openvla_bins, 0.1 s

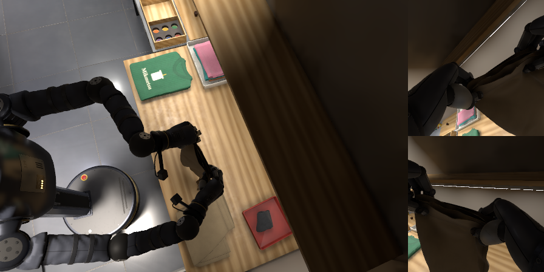R 15 125 881, -10 -52 85, 88 -44 -16, 0, tips 14 44 122, 22 56 125, 3 57 125, -12 51 121, -27 53 109. L -41 18 864, 19 9 98, -92 38 14, 0, tips 18 -42 123, 20 -58 126, 3 -53 125, -13 -49 122, -27 -51 109. Base. Camera 2136, 7 -31 -95

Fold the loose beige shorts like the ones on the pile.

133 130 129 128 128 128 0 128 128 128 128 128 128 128 128 128 128 128 128 128 128 128 132 131 129 128 128 128 0 128 128 128 128 128 128 128 128 128 128 128 128 128 128 128 128 128 128
